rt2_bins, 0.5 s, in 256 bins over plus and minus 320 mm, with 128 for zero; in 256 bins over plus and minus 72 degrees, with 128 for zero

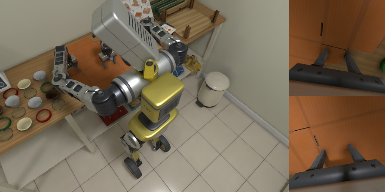R 487 -59 15, 0 0 -100, 4 100 0, 70. L 598 173 14, 5 -5 -100, 4 100 -5, 55. Base. Camera -356 372 1007, 40 -37 -84, -66 -75 2

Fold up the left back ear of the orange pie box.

0 128 128 128 128 128 128 93 128 124 134 128 128 128 128 128 128 128
